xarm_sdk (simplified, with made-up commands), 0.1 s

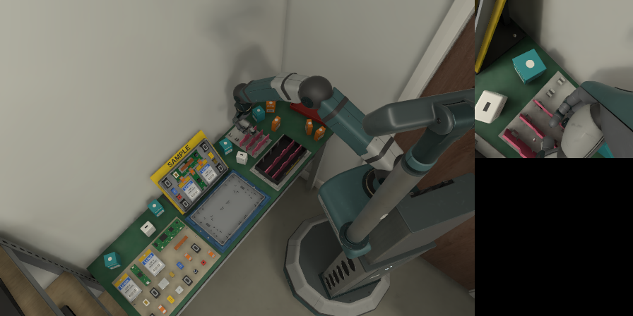R 525 312 871, -52 -31 -79, 68 40 -61, 11, tips 17 21 107, 19 51 108, 7 44 75. Base. Camera -253 566 2134, 47 -12 -87, -32 -95 -5
arm.set_servo_cartesian([525.4, 312.3, 871.2, -142.4, 0.0, 120.7])
arm.set_gripper_position(101)
arm.move_thumb(16.9, 21.0, 106.6)
arm.move_index(19.1, 51.2, 108.1)
arm.move_middle(6.5, 43.7, 74.5)
base.move(0.0, 0.0, 0.0)

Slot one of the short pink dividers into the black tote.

arm.set_servo_cartesian([542.0, 320.5, 868.7, -142.7, 0.0, 120.7])
arm.set_gripper_position(66)
arm.move_thumb(16.9, 25.8, 106.6)
arm.move_index(19.0, 50.4, 107.6)
arm.move_middle(6.4, 43.2, 74.8)
base.move(0.2, 0.0, 0.0)
